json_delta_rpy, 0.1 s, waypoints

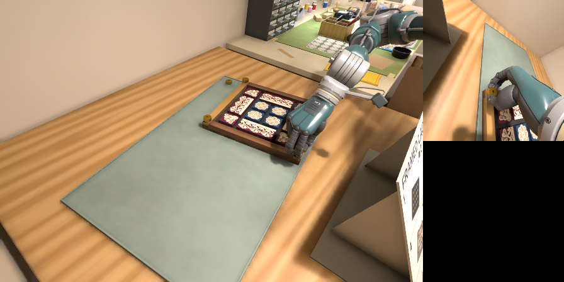R 412 -9 51, 2 3 -100, 57 82 4, 16, tips 15 33 124, 24 62 125, 6 66 125, -10 42 57, -22 41 52. Base. Camera 477 551 522, 23 -71 -66, -94 -34 3

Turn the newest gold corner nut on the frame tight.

{"arm": {"position": {"x": 1.2, "y": 0.3, "z": -0.3}, "rotation": {"roll": 0.1, "pitch": -0.4, "yaw": -12.5}, "grip": 0.01, "thumb": {"thumb_x": 1.5, "thumb_y": 12.1, "thumb_z": -4.0}, "index": {"index_x": -0.9, "index_y": -5.6, "index_z": -1.6}, "middle": {"middle_x": -0.4, "middle_y": -5.2, "middle_z": -2.1}, "ring": {"ring_x": -0.1, "ring_y": 0.0, "ring_z": -0.2}, "little": {"little_x": 0.6, "little_y": -0.5, "little_z": 0.5}}, "base": {"forward": 0.0, "left": -0.2, "turn_left": -0.1}}
